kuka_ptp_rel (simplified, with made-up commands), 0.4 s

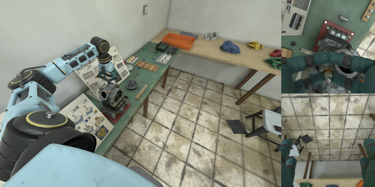R joints -13 91 31 128 90 -87 -51, 419 -340 1138, 34 0 -94, 0 100 0, 112, tips 19 -66 131, 19 66 131, -19 66 131, -19 -66 131. L joints 41 75 -34 92 79 -98 123, 447 472 1021, -1 0 -100, 39 -92 0, 0, tips 19 6 107, 19 -6 107, -19 -12 109, -19 12 108. Torso joints 768. Base. Head 31 49. Camera 119 41 1465, 56 34 -75, 52 -85 0

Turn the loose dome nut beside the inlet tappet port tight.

R: PTP_REL {A1 -0.01, A2 0.05, A3 -0.01, A4 -0.02, A5 0.02, A6 0.03, A7 0.01}
L: PTP_REL {A1 0.51, A2 -0.65, A3 -0.29, A4 0.00, A5 -0.39, A6 -0.40, A7 -9.76}
L: SET_thumb({thumb_x 0.0, thumb_y -2.1, thumb_z -2.9})
L: SET_index({index_x 0.0, index_y 4.0, index_z -3.5})
L: SET_middle({middle_x 0.0, middle_y 4.5, middle_z -3.6})
L: SET_ring({ring_x 0.0, ring_y -4.8, ring_z -3.7})
